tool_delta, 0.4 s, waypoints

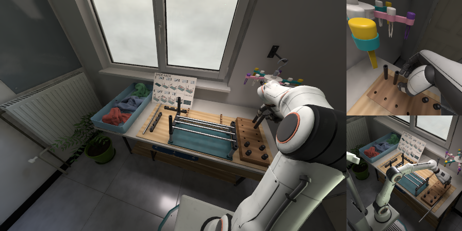R 597 516 560, 4 93 37, 99 2 -16, 28, tips 21 42 176, 33 91 178, 9 91 178, -14 57 94, -30 55 85. Base. Camera 731, 0 68 73, 100 0 0

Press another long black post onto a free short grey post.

R522528528498501500501t500499500r500500499l500500500 B500500500
